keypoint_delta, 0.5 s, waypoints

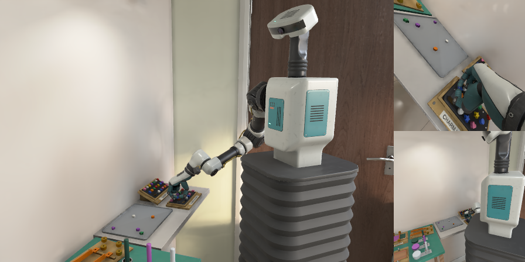R -96 588 1338, -4 100 -1, -100 -4 -3, 1, tips 18 32 106, 19 53 108, 6 44 69, -10 41 62, -22 40 56. Base. Camera 1445, 0 19 98, 100 0 0

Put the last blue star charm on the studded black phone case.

R501501500496499500505500500t500501499i501498499m500500500r500500500l500500500 B500500500
